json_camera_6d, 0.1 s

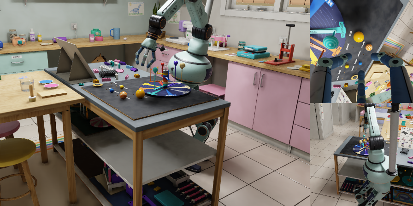R -68 -226 1720, -33 94 10, -81 -23 -53, 54, tips 0 -35 146, 30 17 146, -31 18 147. Base. Camera 1331, 2 -94 -34
{"arm": {"position": [-0.068, -0.226, 1.720], "rotation": [0.476, 0.259, -0.840, -0.814, -0.231, -0.533], "gripper": 0.054, "thumb": [0.000, -0.035, 0.146], "index": [0.030, 0.017, 0.146], "middle": [-0.031, 0.018, 0.147]}, "base": [0.000, 0.000, 0.000]}

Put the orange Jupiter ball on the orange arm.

{"arm": {"position": [-0.108, -0.194, 1.709], "rotation": [0.548, 0.222, -0.806, -0.778, -0.219, -0.589], "gripper": 0.054, "thumb": [0.000, -0.035, 0.146], "index": [0.031, 0.017, 0.146], "middle": [-0.031, 0.017, 0.147]}, "base": [0.000, 0.000, 0.000]}
